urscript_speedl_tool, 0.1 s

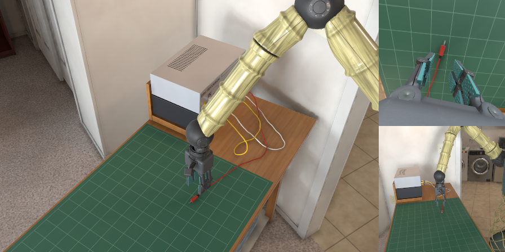R 27 1041 846, -1 100 0, -71 0 71, 44. Camera 1105, 0 68 74, 100 0 0

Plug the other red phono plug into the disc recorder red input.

speedl(in_tool([0.011, -0.015, 0.042, 0.00, 0.00, 0.00]), a=5)
rq_move(192)
